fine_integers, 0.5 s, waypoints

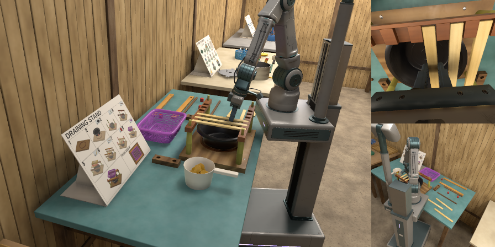R 340 189 172, 17 -5 -98, 29 96 0, 19. Base. Camera 552 1534 771, 0 -90 -43, -100 -2 4
34019,18916,17243,4278,29314,-378,1875,0,0,0

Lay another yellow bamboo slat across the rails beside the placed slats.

34030,18956,17115,4295,29297,-352,3174,1,0,-1
